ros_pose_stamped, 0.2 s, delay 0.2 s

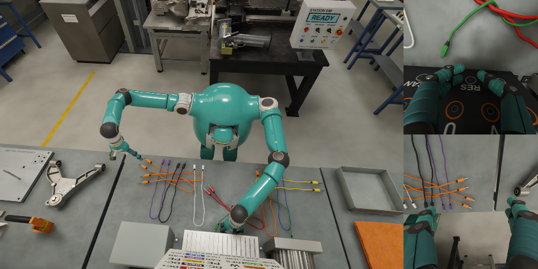R 344 -503 1083, -1 0 -100, 0 -100 0, 126, tips 0 -75 146, 12 74 147, -12 74 147. L 619 58 892, 10 -4 -99, 2 100 -4, 24, tips 0 21 145, 12 -19 147, -12 -22 147. Base. Camera 824 -68 1972, -60 -5 -80, -8 100 0
right_pose: {position: {x: 0.3436, y: -0.5026, z: 1.0828}, orientation: {x: 1.000, y: 0.000, z: -0.005, w: 0.002}}
right_gripper: {position: 0.1261}
right_thumb: {thumb_x: 0.0000, thumb_y: -0.0749, thumb_z: 0.1456}
right_index: {index_x: 0.0115, index_y: 0.0737, index_z: 0.1467}
right_middle: {middle_x: -0.0115, middle_y: 0.0737, middle_z: 0.1467}
left_pose: {position: {x: 0.6188, y: 0.0575, z: 0.8922}, orientation: {x: 0.010, y: 0.998, z: -0.020, w: 0.052}}
left_gripper: {position: 0.0240}
left_thumb: {thumb_x: 0.0000, thumb_y: 0.0208, thumb_z: 0.1454}
left_index: {index_x: 0.0115, index_y: -0.0190, index_z: 0.1468}
left_middle: {middle_x: -0.0115, middle_y: -0.0217, middle_z: 0.1467}
base: {forward: 0.0000, left: 0.0000, turn_left: 0.000}

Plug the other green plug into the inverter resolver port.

right_pose: {position: {x: 0.3434, y: -0.5023, z: 1.0830}, orientation: {x: 1.000, y: 0.000, z: -0.005, w: 0.002}}
right_index: {index_x: 0.0115, index_y: 0.0736, index_z: 0.1468}
right_middle: {middle_x: -0.0115, middle_y: 0.0736, middle_z: 0.1468}
left_pose: {position: {x: 0.5916, y: 0.0195, z: 0.8991}, orientation: {x: 0.187, y: 0.982, z: -0.012, w: 0.017}}
left_gripper: {position: 0.0214}
left_thumb: {thumb_x: 0.0000, thumb_y: 0.0199, thumb_z: 0.1455}
left_index: {index_x: 0.0115, index_y: -0.0180, index_z: 0.1468}
left_middle: {middle_x: -0.0115, middle_y: -0.0194, middle_z: 0.1468}
base: {forward: 0.0001, left: 0.0001, turn_left: 0.000}
